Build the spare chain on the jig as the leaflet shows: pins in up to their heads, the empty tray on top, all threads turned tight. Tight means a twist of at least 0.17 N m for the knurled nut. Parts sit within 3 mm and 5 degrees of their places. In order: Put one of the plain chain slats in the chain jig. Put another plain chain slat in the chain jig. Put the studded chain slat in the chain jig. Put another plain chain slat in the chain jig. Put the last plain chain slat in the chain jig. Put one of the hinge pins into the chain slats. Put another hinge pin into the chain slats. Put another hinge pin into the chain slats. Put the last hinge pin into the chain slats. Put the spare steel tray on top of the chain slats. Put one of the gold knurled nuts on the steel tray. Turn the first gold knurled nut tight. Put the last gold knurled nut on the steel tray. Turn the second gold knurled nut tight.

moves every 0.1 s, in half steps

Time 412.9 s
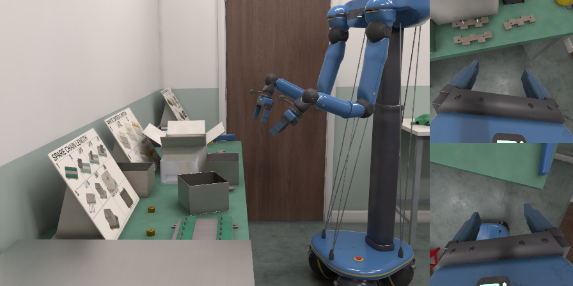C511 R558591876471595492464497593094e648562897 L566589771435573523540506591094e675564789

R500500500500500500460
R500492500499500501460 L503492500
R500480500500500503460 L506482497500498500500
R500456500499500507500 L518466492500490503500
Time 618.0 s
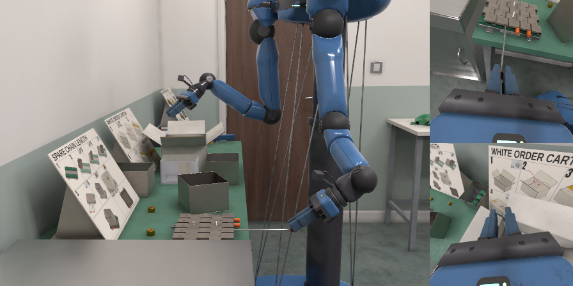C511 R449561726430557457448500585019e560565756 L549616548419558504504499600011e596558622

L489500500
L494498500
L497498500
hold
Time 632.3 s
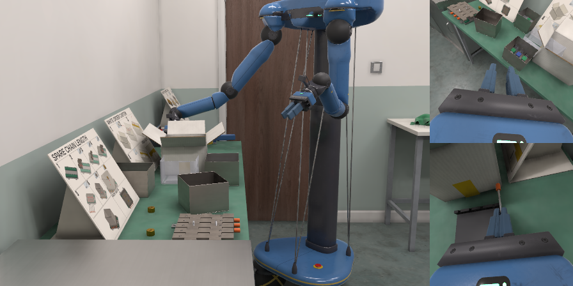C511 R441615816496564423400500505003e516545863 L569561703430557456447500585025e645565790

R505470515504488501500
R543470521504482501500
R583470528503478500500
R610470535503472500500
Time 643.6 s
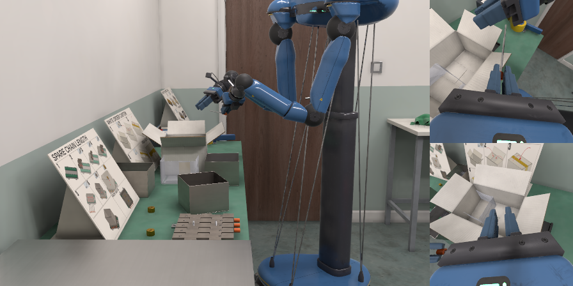C511 R477561784430557457448500585019e588565816 L507563764467560573591500541011e600562720

B540555465
B539554466
B537552467
B535548469
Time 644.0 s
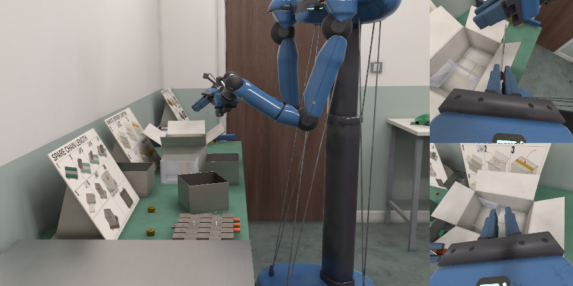C511 R473561770426557465457500590019e587565790 L501563747475560576595500531011e588562693

B532544471
B528540474
B525536478
B521530481
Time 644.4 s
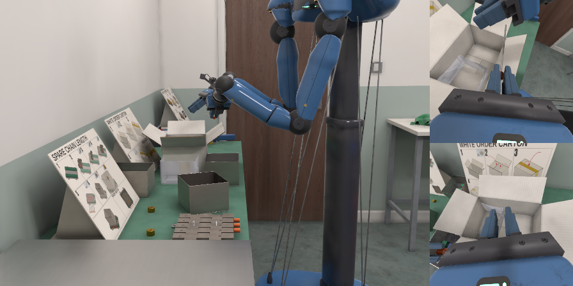C511 R469561760423557471464500593019e584565770 L495563735481560577597500524011e577562674

B516523485
B512517489
B507511493
hold
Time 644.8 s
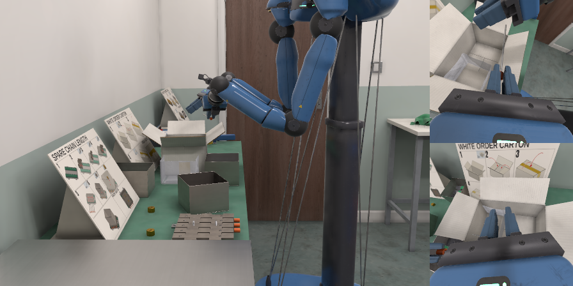C511 R467561757423557473467500594019e582565762 L493563730483560578598500521011e572562665

hold
hold
hold
hold
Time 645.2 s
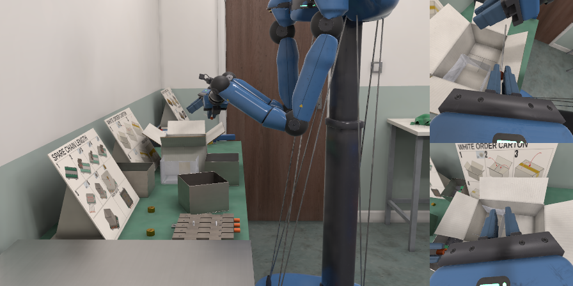C511 R468561758422557473467500594019e583565762 L493563732483561578598500521011e572562665

hold
hold
hold
hold
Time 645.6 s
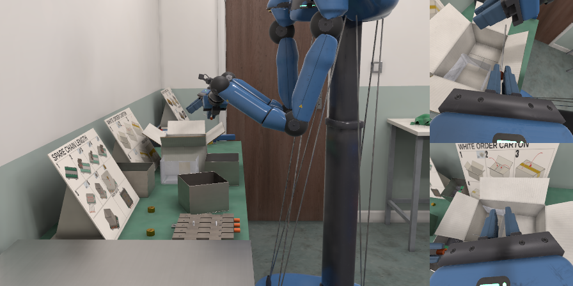C511 R467561757423557473467500594019e582565762 L493563731483560578598500521011e572562665

L505500489499498499500
L510500471497494497500
L518500446496490499500
L526500420493486496500
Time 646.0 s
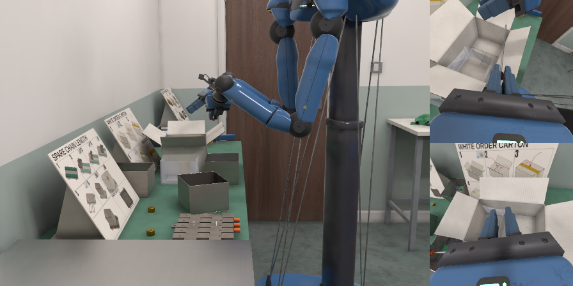C511 R467561758423557473467500594019e583565762 L496563722479563575596500527011e576563663

L532500401493482493500
L536502391491480495500
L537502387491478495500
L537500387491478495500
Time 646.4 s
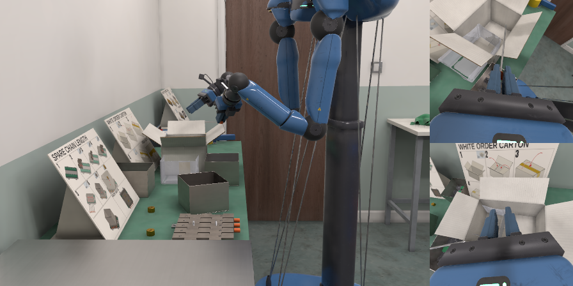C511 R467561757423557473467500594019e582565762 L504563698471568567591498542011e587565659

L537502387491478495500
L537502387493478496500
L537502387493478496500
L537500384493476496500
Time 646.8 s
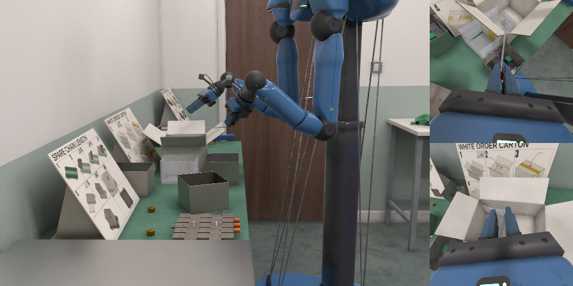C511 R467561758423557473467500594019e582565762 L512563672462572558582498557011e597565658

L537500384494474500500
L536500386494474503500
L534500384493472504500
L533500383493470507500
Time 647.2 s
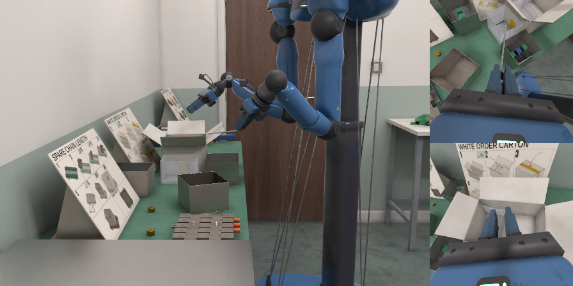C511 R467561758423557473467500594019e582565762 L519563649450573547570502571011e601565662

L534500381493468510500
L536500380493468510500
L536498383493470507500
L537498381495470506500
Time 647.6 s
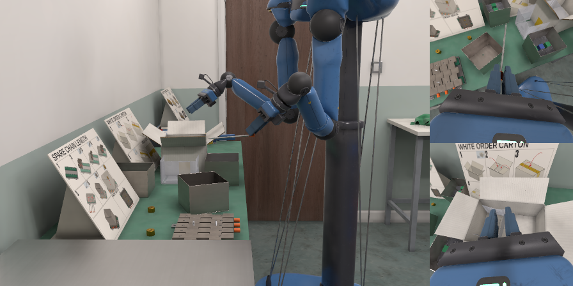C511 R467561758423557473467500594019e582565762 L528563620434570529549510587011e599565662

L536500380495472506500
L536500380497474506500
L537498381499476504500
L539498383500476503500
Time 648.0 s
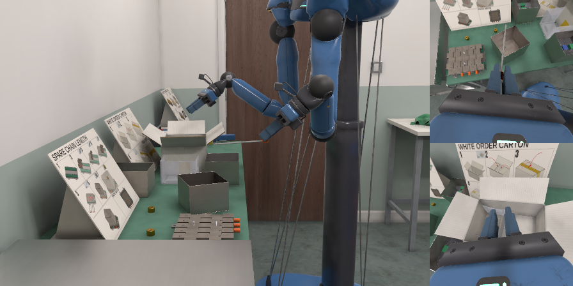C511 R467561758423557473467500594019e582565762 L536562594427567515531513594011e595565653

L540498384503478503500
L540498384506482503500
L539496386509484503500
L539496386510486504500
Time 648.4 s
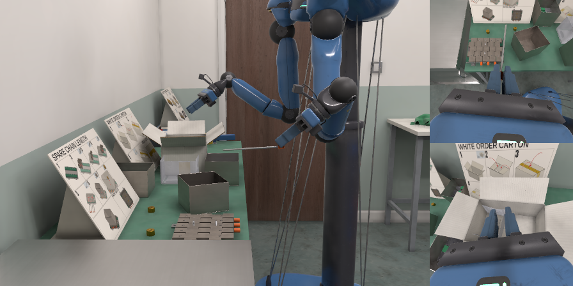C511 R467561758423557473467500594019e582565762 L544562569424565509518507598011e594562636

L540498384510486504500
L537500387509486505500
L533508397507486507500
L528522414504486507500
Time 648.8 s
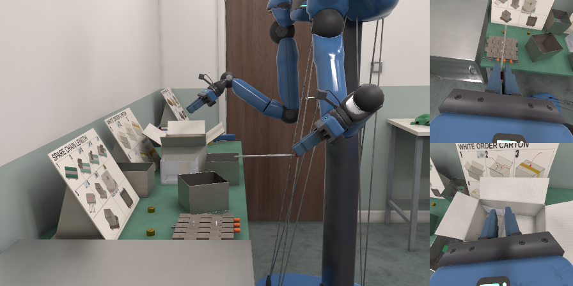C511 R467561757423557473467500594019e582565762 L551563548421561506509501600011e597556618

L519544441502488504500
L512566467500492503500
L505584486
L500594497
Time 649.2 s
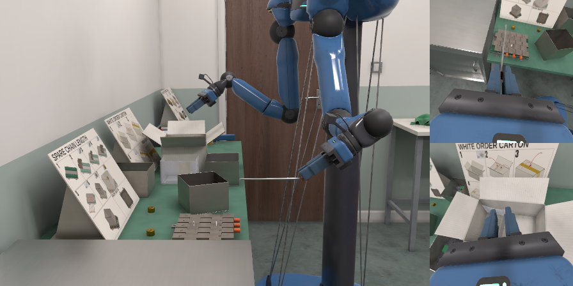C511 R467561758423557473467500594019e582565762 L554580539419559503503500600011e598555616

L499596499
L499596499
L500594500
L501592501
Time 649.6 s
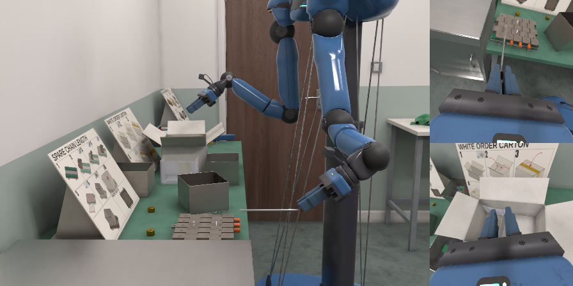C511 R467561757423557473467500594019e582565762 L554601539419559503503500600011e598555616

L501584499
L501572499
L500550500
L501530501
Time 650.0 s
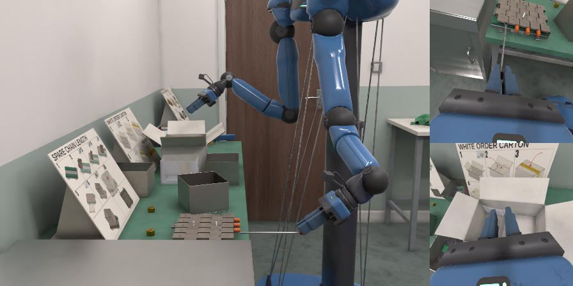C511 R467561757423557473467500594019e582565762 L554616539419559502503500600011e598553612

L500512500
hold
hold
hold
L499500501
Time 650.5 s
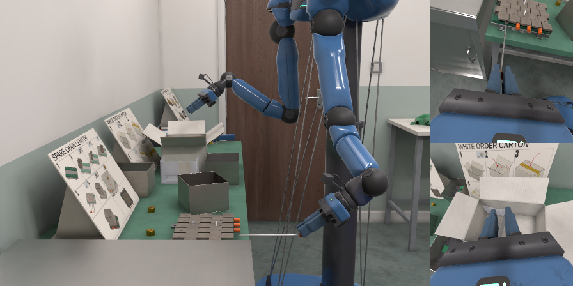C511 R467561758423557473467500594019e583565762 L554616539419559502503501600011e598552612

L494500500
L490498499
L486498500
L483498501
